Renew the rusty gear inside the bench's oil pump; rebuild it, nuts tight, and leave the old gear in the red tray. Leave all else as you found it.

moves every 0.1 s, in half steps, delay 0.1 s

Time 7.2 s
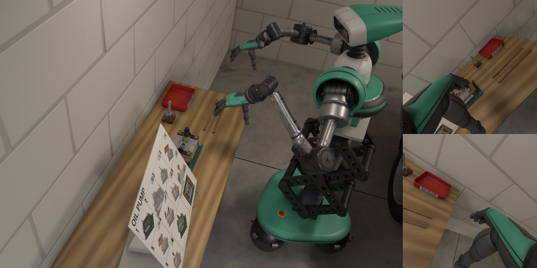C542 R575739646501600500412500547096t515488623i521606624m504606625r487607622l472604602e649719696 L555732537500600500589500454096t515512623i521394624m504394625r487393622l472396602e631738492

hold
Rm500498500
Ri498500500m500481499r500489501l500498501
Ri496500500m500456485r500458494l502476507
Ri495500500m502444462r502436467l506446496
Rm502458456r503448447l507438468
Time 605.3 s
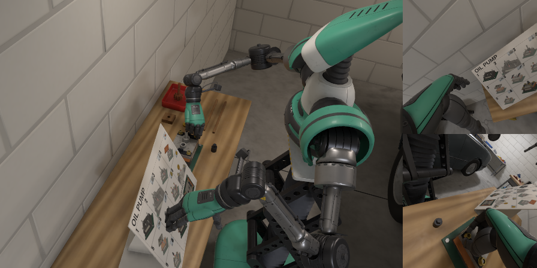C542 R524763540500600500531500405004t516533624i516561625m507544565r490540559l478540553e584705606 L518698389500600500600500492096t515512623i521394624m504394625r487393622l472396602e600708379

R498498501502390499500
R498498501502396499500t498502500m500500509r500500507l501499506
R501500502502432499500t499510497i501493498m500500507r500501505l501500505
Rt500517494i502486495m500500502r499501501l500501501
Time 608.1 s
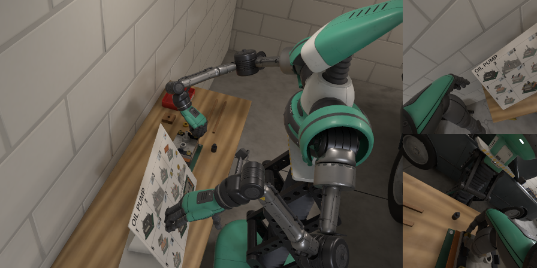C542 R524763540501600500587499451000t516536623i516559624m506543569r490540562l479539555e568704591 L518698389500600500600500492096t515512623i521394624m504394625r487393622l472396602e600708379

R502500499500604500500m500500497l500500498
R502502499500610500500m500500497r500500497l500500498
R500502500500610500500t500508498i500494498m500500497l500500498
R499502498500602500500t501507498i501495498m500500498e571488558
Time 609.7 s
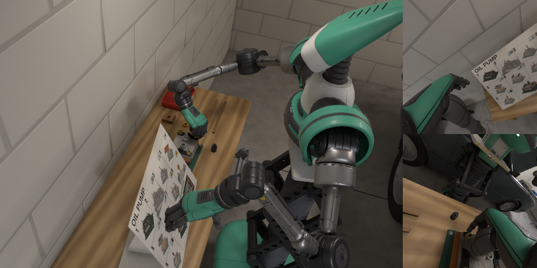C542 R524763541500600501586500450005t522532624i516562625m507543570r490540562l479539557e570704594 L518698389500600500600500492096t515512623i521394624m504394625r487393622l472396602e600708379

Rt496519493i503484494m500500497r500500497l501501497
R499498496500504500500r500500497
R498498494500540500500t495515494i502485494m500500497r500500497l501501498
R497498495500580500500t496511496i502486495m500500497r500500497l500501498
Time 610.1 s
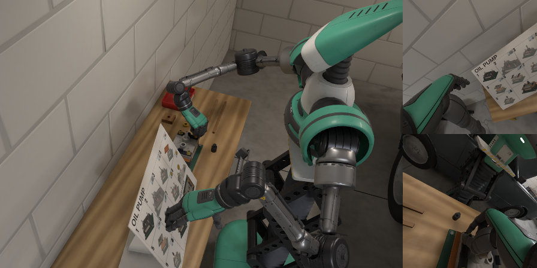C542 R524763541500600501587500451000t521541622i517557624m507543569r490540561l479540555e568704592 L518697389500600500600500492096t515512623i521394624m504394625r487393622l472396602e600708379

R497498495500604500500m500500497l500500498e562506562
R495498496498610501500t496512496m500500497r500501497l500500498
R495498496498610501500t497513495i503486495m500500497l500501498
R493500497498604501500t498510496i502489496m500500498l500501499
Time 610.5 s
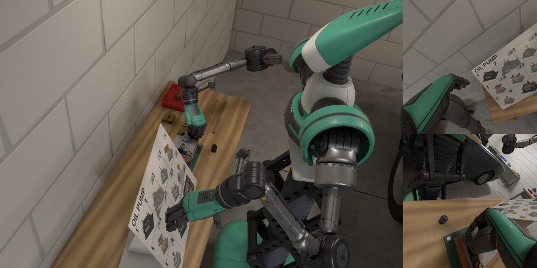C542 R525763540501600501533501406000t521540623i516557624m507543565r490541558l479540553e579705603 L518697389500600500600500492096t515512623i521394624m504394625r487393622l472396602e600708379

R494498499498570501500t499503499i500496499m500500501r500499501l500500501
Rt500499500i499501500m500500502
R493500500t500499500i499502500
R493500500500502500500t499499500i499502500
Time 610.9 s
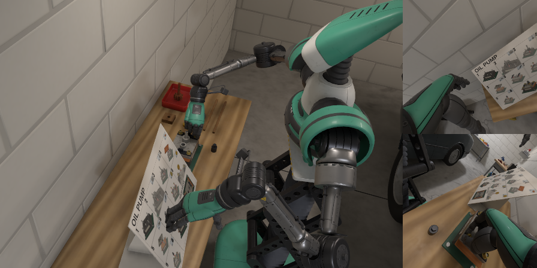C542 R525763540501600500494500400000t522538623i517558624m507543566r490540559l478541553e590704610 L518698389500600500600500492096t515512623i521394624m504394625r487393622l472396602e600708379

hold
R497500502i500501500
Rt498500499
hold
hold
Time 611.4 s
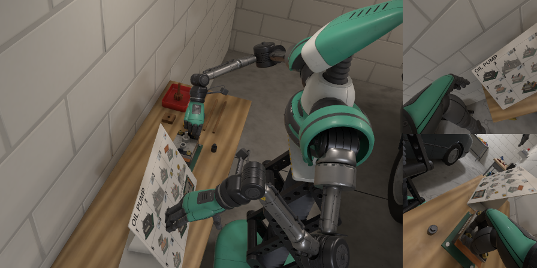C542 R524763540501600500493500400000t522537623i516560624m507543566r490540559l478541553e590704610 L518698389500600500600500492096t515512623i521394624m504394625r487393622l472396602e600708379

R497500502501454502500t498501499
R497500502501408502500r500500501e433504453
R496500501500384500500
R496500501502382499500i500499499
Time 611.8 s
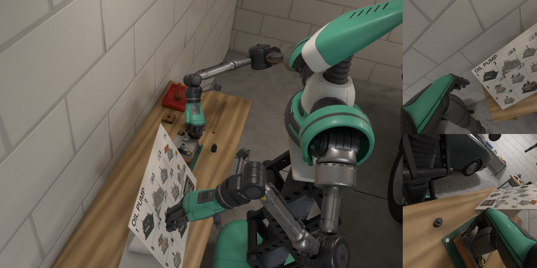C542 R524763540500600501531501405001t521536622i516561625m507543566r490540559l478541553e584705606 L518697389500600500600500492096t515512623i521394624m504394625r487393622l472396602e600708379

R500500500502380499500t498502500i500498499
R500496500502388499500t494496502i500499500m499500508r500500507l501498506
R500496500502426499500t495503499i501492498m499500506r500500505l501499505
Rt497512496i502486496m500501502r500501501l500500501
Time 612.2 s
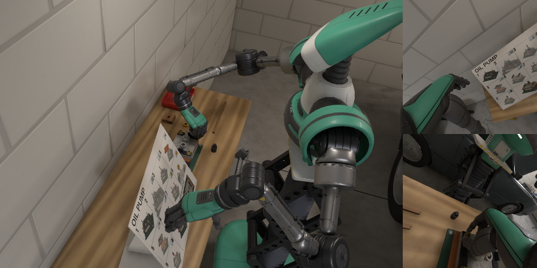C542 R523763540500600500589500454003t518534623i516562625m506543570r490540563l479539556e569704592 L518698389500600500600500492096t515512623i521394624m504394625r487393622l472396602e600708380

Rt500516494i502485495m500500497r500500497l500500497
R501498502499506498500t501513495i502489496r500500497l501500498
R500500500500542500500t501511497i501492498m500500497r500500497l501501498e520500527
R500500500500582500500m500500497r500500497l501501498
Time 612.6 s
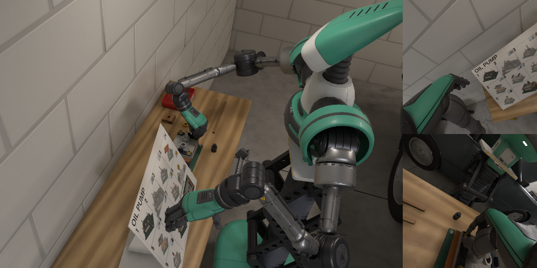C542 R524763540501600501589500455000t518536623i516559624m506543569r490540561l479539555e567704590 L518698389500600500600500492096t515512623i521394624m504394625r487393622l472396602e600708380

R500500500500606500500t500508498i500494498m500500497
R500500500500612500500t500509497i501492497m500500497r500501497l500500498
R500500500500612500500t501512496i502490497m500500497l500500498e578496568
R499500498498604501500t501510497i501492498m500500499
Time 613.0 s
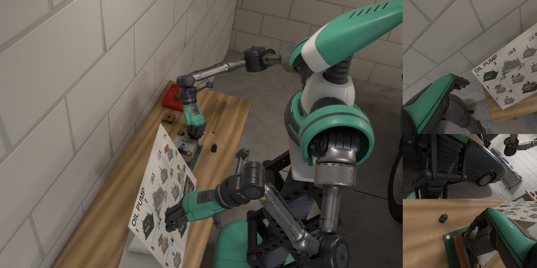C542 R524763540501600502537501407001t518536623i516560624m506544565r491541558l479540553e579705602 L518697389500600500600500492096t515512623i521394624m504394625r487393622l472396602e600708380

R499500498498568501500t500503499i500497499m500500501r500499501l500500501
R499500498498530501500t500499500i500501500m500500502
Rt500498500i500502500
R497502499500494500500
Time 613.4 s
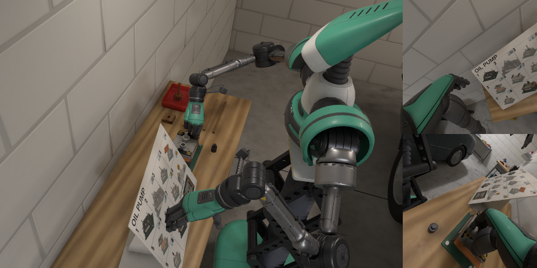C542 R524763540500600501497501400003t518534624i516560625m507543565r491540558l479540553e589704610 L518697389500600500600500492096t515512623i521394624m504394625r487393622l472396602e600708379

R498502501500456500500
R498502501500414500500t500501500i500499500
R499500498502392499500
R499498498502388499500e418496432
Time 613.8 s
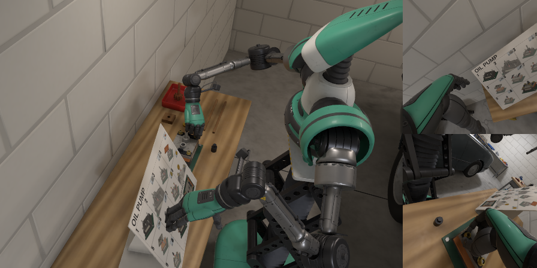C542 R524763540500600500534500406004t519534624i516562625m507544566r491540559l479540553e584705606 L518697389500600500600500492096t515512623i521394624m504394625r487393622l472396602e600708379

R500498500502388499500
R501498502500394500500t495500500m500500508r499500507l500499506
R500498500499430498500t494505499i500494499m500500507r499500506l500499505
Rm500500504r500501503l500499503
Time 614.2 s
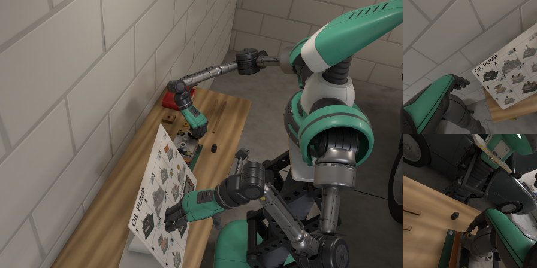C542 R524763541500600500588500453003t522534624i516561625m507543570r490540562l479540556e569704593 L518698389500600500600500492096t515512623i521394624m504394625r487393622l472396602e600708379

Rt493505499i500495499m500501499r500501499l501500499
R498498494501506502500t494507498i501494498m500500497r500501498
R498498494501542502500t494508498i501492498r500501498l500501498
R498500494500582500500t494509497i501491497m500500497r500501498l500501498e543504548
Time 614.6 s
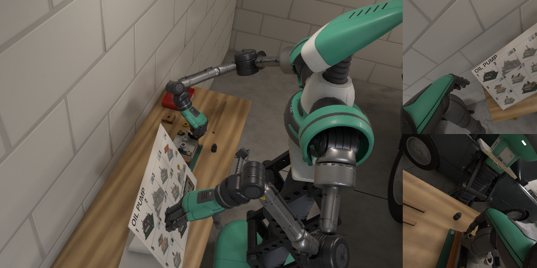C542 R524763541500600501589500454002t522535624i516559625m507544570r490541562l479539557e568704591 L518697389500600500600500492096t515512623i521394624m504394625r487393622l472396602e600708379

R498500497500606500500t494510497i501491497r500501498
R496500498498612501500t496506498i501493498r500500498l500500498
R493500497498614501500t497507498i501492498m500500499
R493500497498606501500t499506498i501494498r500500499
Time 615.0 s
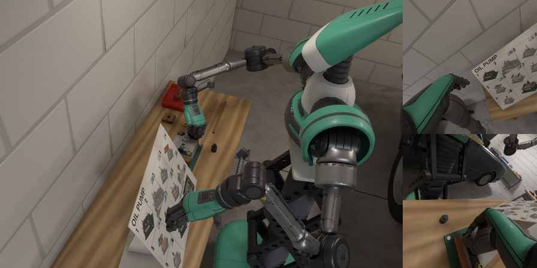C542 R525763540501600501536501407000t519538623i516558624m507544568r490541560l478540554e579705602 L518697389500600500600500492096t515512623i521394624m504394625r487393622l472396602e600708379

R493500500498570501500t500502499i500498499r500500501l500500501
R493500500499530503500t500500499i500501500m500500501
R493500500499508503500t500499500i500502500
R494500502500496500500t499499500i499502500
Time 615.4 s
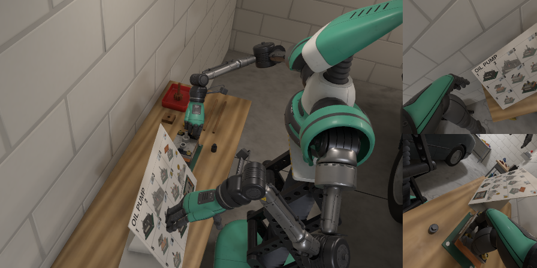C542 R524763540501600501496501400000t520536623i516558625m507544568r490541560l478540555e589704610 L518698389500600500600500492096t515512623i521394624m504394625r487393622l472396602e600708379

R495500503500458500500t499499500i499502500
R497500502500416500500e438504457
R497500499500392500500
R497500499502388499500t499500500
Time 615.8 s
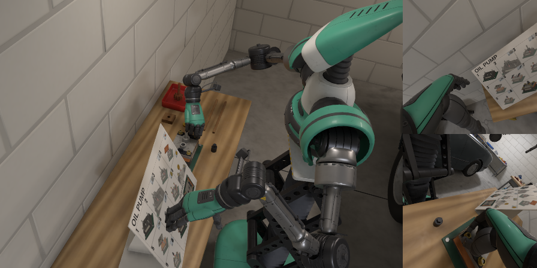C542 R524763540500600500532500405004t519534624i515562625m507544568r490541561l478540555e584705606 L518697389500600500600500492096t515512623i521394624m504394625r487393622l472396602e600708379

R500500500502388499500i500499499
R500498500502394499500t495500500m499500506r500499505l501499504
R500498500500430500500t495508498i501491498m499500504r500499503l501499503
Rt495513496i502487496m500500499r499500500l501500500
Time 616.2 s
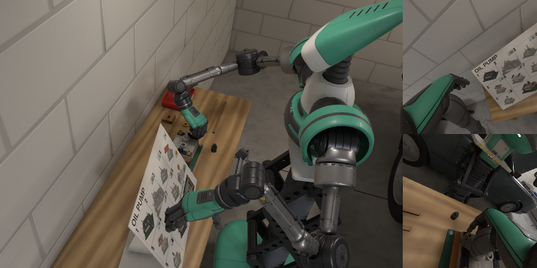C542 R524763541500600501588500452003t522534624i516561624m506544571r490540563l479540557e570704593 L518698389500600500600500492096t515512623i521394624m504394625r487393622l472396602e600708380

Rt494510497i502490497m500500497r500500497
R497498495500508500500t494505499i501495499m500500497l500500498
R497498495500544500500t496502499m500500497r500501498l500500498e518500524
R497500495500582500500t496504499i500494498r500501498l500501498
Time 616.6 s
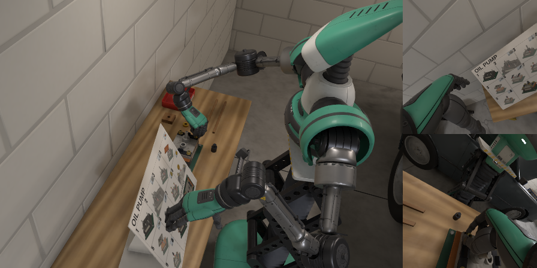C542 R524763541500600501588500452000t520539623i516558624m506544569r490540561l479540556e568704591 L518697389500600500600500492096t515512623i521394624m504394625r487393622l472396602e600708380

R498500497500606500500t497507498i501491498
R496500498498612501500t498508498i501490497m500500499r500501498
R495500496498614501500t498510497i501490497m500500499l500500499e578494568
R493500497498608501500t499508497i501492497
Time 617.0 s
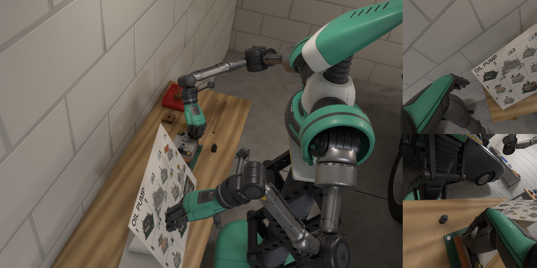C542 R525763540501600501535501406000t520539623i516557625m506544567r490542559l478541554e579705602 L518697389500600500600500492096t515512623i521394624m504394625r487393622l472396602e600708380

R492500498498572501500t499503499i500497499r500500501
R493500500t500499500i500501500m500500501r500499501l500500501
R494500502499508503500t499499500i500502500
R494502502t499498500i500503500
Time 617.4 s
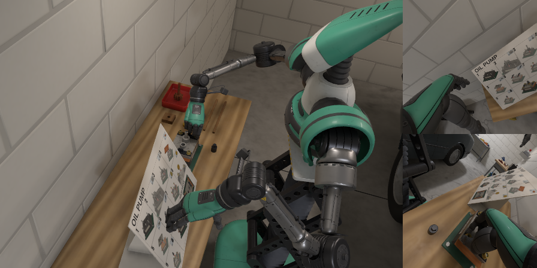C542 R524763540501600501494501400000t521537624i516558624m506544567r490541560l478541554e589703610 L518697389500600500600500492096t515512623i521394624m504394625r487393622l472396602e600708379

R494502502500502500500i500503500
hold
R496500501t499499499
Ri499500500r500501500
R496500501502494499500i500499500
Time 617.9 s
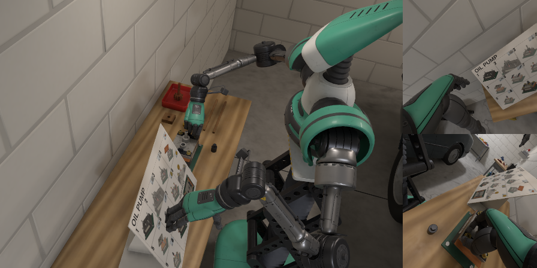C542 R524763540500600500493500400003t520535623i516561625m506544567r490541559l478541554e590703611 L518697389500600500600500492096t515512623i521394624m504394625r487393622l472396602e600708379

R494500502502454499500
R494500502502410499500
R496500501499384498500i500499500r500500501
R500500500501378497500
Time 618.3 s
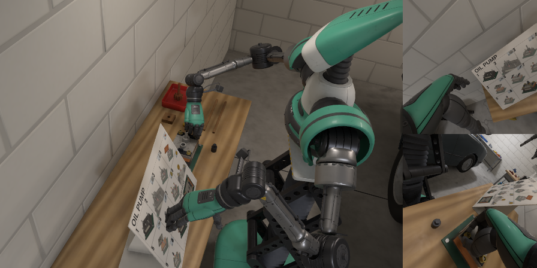C542 R524763540500600501523501403003t520534623i516562625m506544567r490542559l478541554e584705606 L518697389500600500600500492096t515512623i521394624m504394625r487393622l472396602e600708379

R502500499502376499500e419488424
R501498502502386499500t495498502i499501500m500500507r500499506l501498505
R499498503502426499500t495499502
Rt496500501
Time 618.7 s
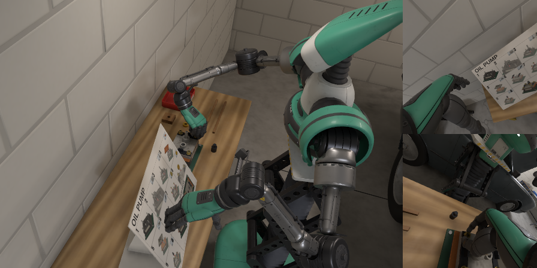C542 R523763540500600500588500452004t519534623i516562625m507544569r490541561l478540555e568704592 L518698389500600500600500492096t515512623i521394624m504394625r487393622l472396602e600708379

Ri500498500
R499500498500508500500t498507497i502490497m500500498r500500499l500501499
R501500497500544500500t499514495i503483495m500500497r500500497l501500497
R501502497500582500500m500500497
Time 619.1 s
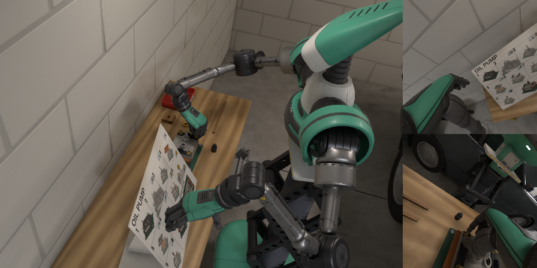C542 R523763541500600501593500463002t518536624i516561625m507544574r490540566l479539559e566703590 L518698389500600500600500492096t515512623i521394624m504394625r487393622l472396602e600708380

R499500498500606500500t499507498i501493498m500500497r500500497l501501497e561508565
R497500499500612500500t499509497i500492497m500500497r500500497l501500497
R496500498500614500500t500511496i501490496m500500497
R496500498498606501500t500509497i501492497l500500499
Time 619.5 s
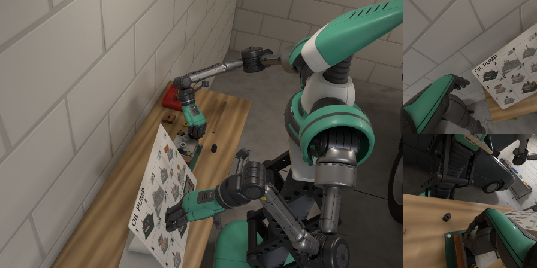C542 R524763540501600502551501414000t517536623i517559625m507544570r490540562l479540555e577705601 L518697389500600500600500492096t515512623i521394624m504394625r487393622l472396602e600708379

R494500499498570501500t500503499i501497499m500500501r500500501l500500501
R494500499499530503500t500499500i500501500m500500502
R494500499499508503500t500498500i500502500
R496500501498496501500t499499500
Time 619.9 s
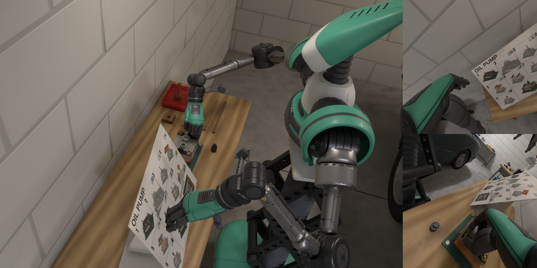C542 R524763540501600501503501400001t518535624i517559624m507544569r490540561l479539555e588705609 L518697389500600500600500492096t515512623i521394624m504394625r487393622l472396602e600708379

R496500501500458500500i500501500
R497500502500418500500e437502455
R497500499500396500500
R500500500500390500500
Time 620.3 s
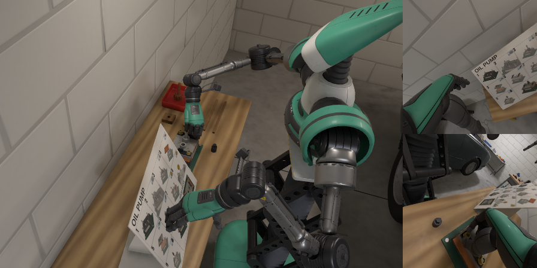C542 R523763540500600501529500404004t517534624i517562625m507544570r490540562l479539556e582705605 L518697389500600500600500492096t515512623i521394624m504394625r487393622l472396602e600708379

R502500499502390499500i500499500
R501500502502398499500t497500501i498504501m499499504r500500504l500500504
R501500502502434499500t498501500i499500500
Rt498508498i500492498m500500501r500500501l500500501
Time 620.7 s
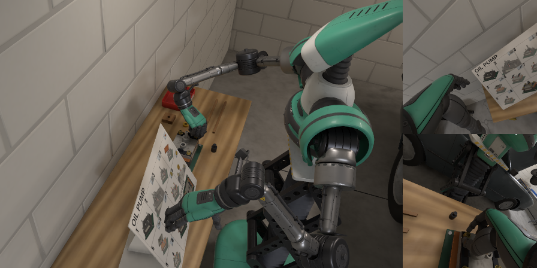C542 R523763540501600500586500449004t518534624i516563625m506544571r490540563l479539556e569704592 L518698389500600500600500492096t515512623i521394624m504394625r487393622l472396602e600708379

Rt499515494i502483494m500500497r500500497l500500498
R500500500500506500500t500516494i503484494l501500497
R499500498500542500500t500517494i502485495m500500497r500500497l501501497e520500527
R499500498500584500500i502485495m500500497r500500497
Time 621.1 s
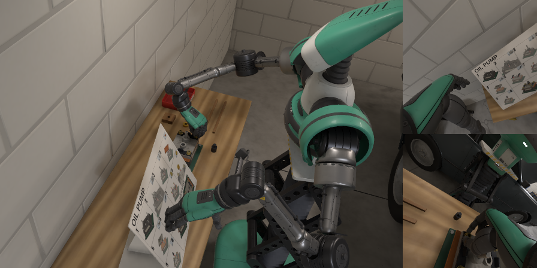C542 R524763541501600501591500458000t517537623i516559624m506543571r491540562l479539557e567704590 L518698389500600500600500492096t515512623i521394624m504394625r487393622l472396602e600708380

R499500498500608500500m500500497l500500498
R498500497500612500500t499514494m500500497r499500497l500500498
R495500496501614502500m500500497l500500498e577496567
R495500496499608503500t499511496i502489496m500500498r500500498
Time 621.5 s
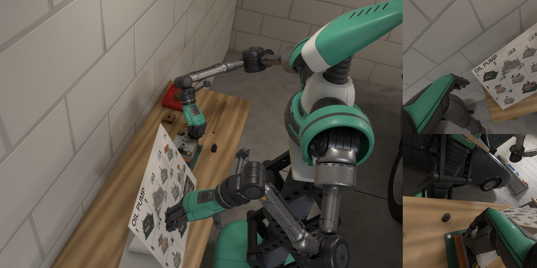C542 R524763541502600501546501411000t518538623i516559624m506543567r490540559l479540554e578705602 L518697389500600500600500492096t515512623i521394624m504394625r487393622l472396602e600708379

R493500497498572501500t499504499i500497499m500500501r500500501l500500501
R493500500498530501500t500501500i500501500
Rt500500499i500502500r500500502
R494500499499496503500t499500499i500502500
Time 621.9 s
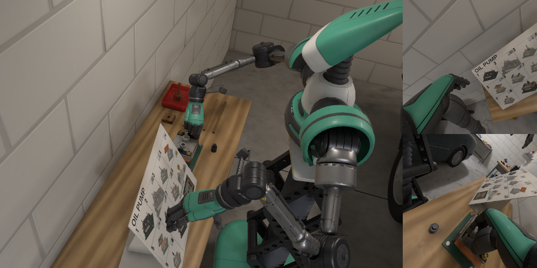C542 R524763540502600501497501400000t519536624i516559624m506543567r490540559l478540554e588704610 L518697389500600500600500492096t515512623i521394624m504394625r487393622l472396602e600708379

R496500501498458501500
R496500501500416500500
R496500501500392500500
R497500499500388500500e418494432
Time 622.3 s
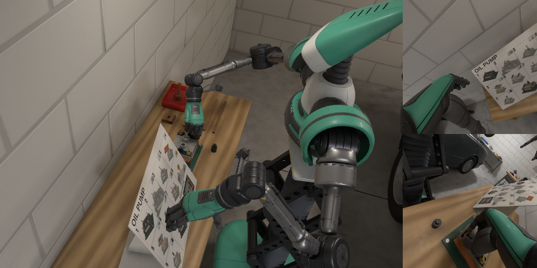C542 R524763540500600501524500403002t519535623i516562624m506544567r490540560l478540554e583705606 L518697389500600500600500492096t515512623i521394624m504394625r487393622l472396602e600708379

R500498500502386499500
R503498501502394499500t496498501i499500500m500500507r500500506l500499505
R500498500502432499500t498505499i501493498m500500505r500501504l500500504
R500498500500472500500t499513496i502486496m500500501r499501500l500501500
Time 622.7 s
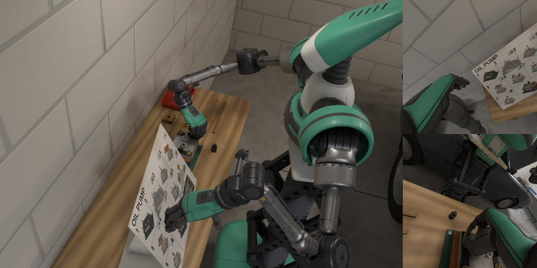C542 R523763540501600501585500447003t518535623i516563625m506543569r490540561l478539555e569704593 L518698389500600500600500492096t515512623i521394624m504394625r487393622l472396602e600708379

R500500500t500516494i503484494m500500497r500500497l501501497
R500500500500506500500t500513496i502488496m500500497r500500497
R499500498500544500500t499511497i501490497m500500497r500500497l501501498
R499500498500584500500t499512496i501489496m500500497l500501498
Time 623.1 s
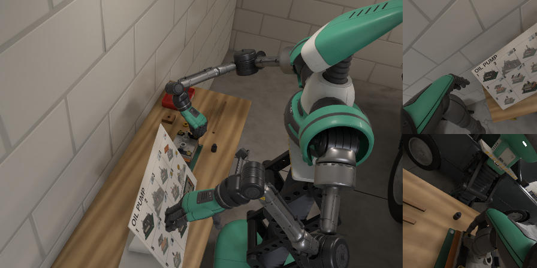C542 R524763541501600500590500456000t518538623i516559624m507543569r490540561l479540555e567704591 L518698389500600500600500492096t515512623i521394624m504394625r487393622l472396602e600708380

R499500498500606500500t499513495i502486495m500500497r500501497l500500498e564506566
R498500497500612500500t499514494i502485494m500500497r500501497l500500498
R496500498500614500500t499515494i502485494m500500497l500501498
R496500498498608501500t499511496i502488496m500500498l500501499
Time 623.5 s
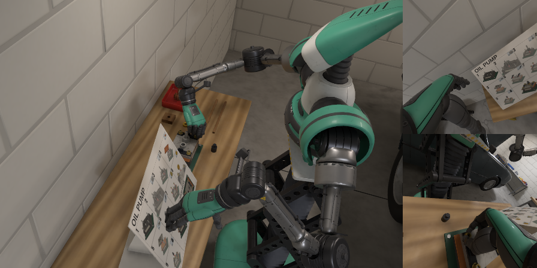C542 R524763540501600501545501411000t518538623i516559624m507544566r490541558l479541553e579705602 L518697389500600500600500492096t515512623i521394624m504394625r487393622l472396602e600708380

R494500499498572501500t500504499i501497499m500500501r500500501l500500501
R494500499498532501500t500499500i500501500
Ri500502500m500500502
hold
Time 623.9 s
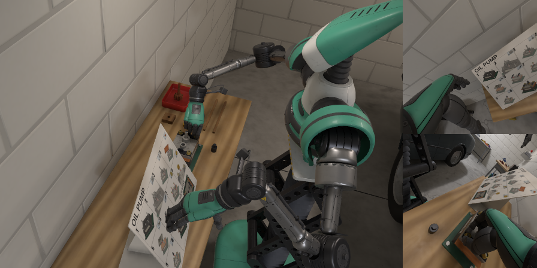C542 R524763540501600501495501400000t519536624i516559624m507543565r490541558l478541553e589704610 L518697389500600500600500492096t515512623i521394624m504394625r487393622l472396602e600708380

hold
hold
R496500501501472502500
R496498501501442502500r500500501
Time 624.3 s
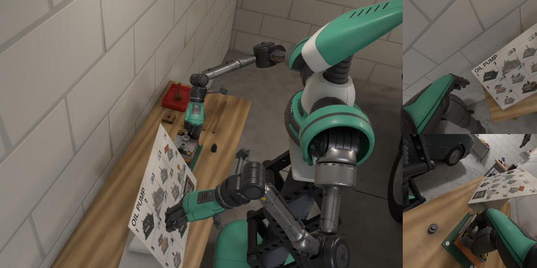C542 R524763540501600500496500400002t519535623i516561624m507544566r490541558l478541553e589704610 L518697389500600500600500492096t515512623i521394624m504394625r487393622l472396602e600708380

R494498499500426500500t499502499e443502461
R497498499501430497500t496500500i499502501m499500508r500499508l501498507
R499498498502454499500t497507498i500495499m500500506r500499506l501498505
Rt499514495i502487496m500501501r500500501l501500501
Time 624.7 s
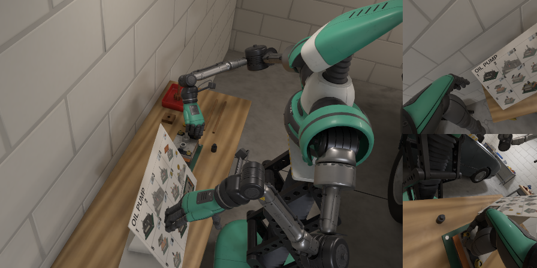C542 R523763540501600501542500409003t517535623i516563625m506543570r490540562l479540556e580705603 L518698389500600500600500492096t515512623i521394624m504394625r487393622l472396602e600708380

R501500502500498500500t500517494i502485494m500500497l501500497
R501500502500506500500t501517494i502486495m500500497
R502500499500530500500m500500497r500500497l500500498
R502498499500556500500m500500497l500500498
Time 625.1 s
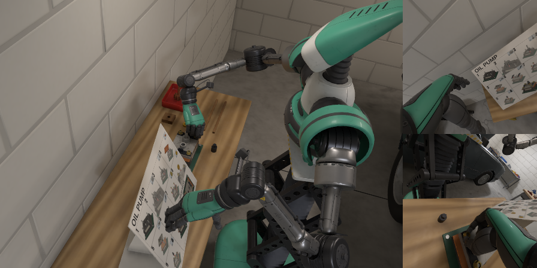C542 R523763540500600501542501409000t516537623i516560624m507543569r490540561l479539555e579705602 L518698389500600500600500492096t515512623i521394624m504394625r487393622l472396602e600708380

R502500499500570500500m500500497r500500497l500500498
R502500499500570500500t502512496i502490497l500500499
R501498497498546501500t501504499i501497499m500500501r500500501
R499500498498520501500t501500500i500501500l500500501
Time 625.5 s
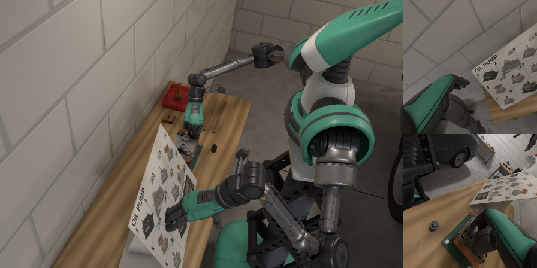C542 R524763540500600501497501400000t514537623i516560624m507544566r490540558l479540553e588704609 L518697389500600500600500492096t515512623i521394624m504394625r487393622l472396602e600708380

Rt501499500
R497500499502494499500
R497500499502456499500
R497500499502416499500e436506456
